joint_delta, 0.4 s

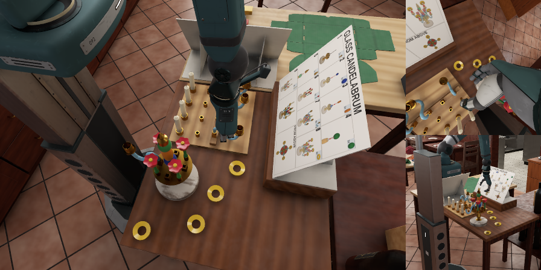R joints 6 49 122 12 72, 430 -1 256, -16 59 -79, 14 -78 -61, 54, tips 15 13 125, 24 81 125, 7 81 125. Torso joints 936. Base. Camera 474 -380 799, -15 50 -86, 98 21 -5

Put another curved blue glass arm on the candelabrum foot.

R450569408512223501t500500500i500500501m500500500 B500500500
